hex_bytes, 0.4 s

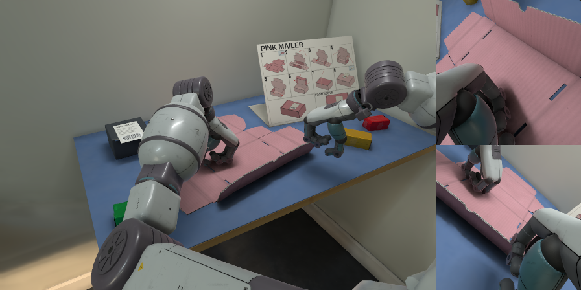R 284 474 706, 2 100 1, -73 1 68, 0, tips 24 25 133, 29 40 104, 8 42 103. L -8 550 730, -24 97 -8, -88 -26 -41, 0, tips 21 -26 130, 29 -40 104, 8 -45 106. Base. Camera 541, 0 54 84, 100 0 0

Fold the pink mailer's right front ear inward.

6976D5A4E9508146EEFFF800800800800800800800800800800800800800800800FF580080080080080080080183B7B4800800800
